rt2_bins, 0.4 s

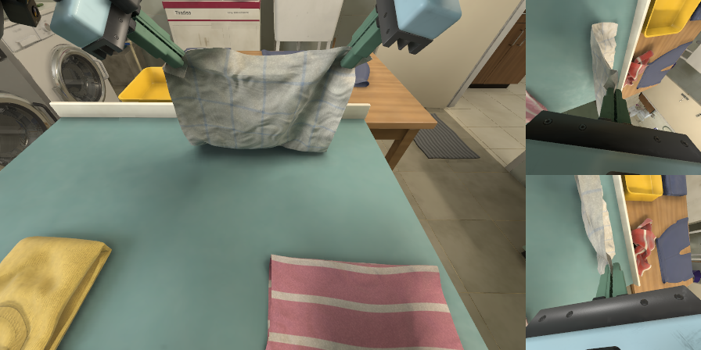R 579 -129 1031, 47 27 -84, 87 0 49, 2. L 579 131 1032, 44 -46 -77, 83 -11 54, 2. Base. Head 0 48. Camera 239 0 1148, 67 0 -74, 0 -100 0

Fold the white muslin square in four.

0 90 128 106 125 142 126 255 90 128 106 129 145 133 255 128 128 128 128 128
